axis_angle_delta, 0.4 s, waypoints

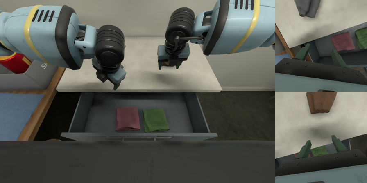R 561 -147 894, 25 -13 -96, -4 -99 13, 69. L 474 125 891, 19 28 -94, -54 -77 -34, 72. Base. Head 0 58. Camera 199 0 1247, 53 0 -85, 0 -100 0

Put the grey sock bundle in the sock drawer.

right position: 0.0 0.0 0.0
left position: 15.2 0.3 -3.2; rotation: -0.26 0.22 -0.94 15.0; gripper: 7.6
base: 0.0 0.0 0.0
head: 0.0 -0.1
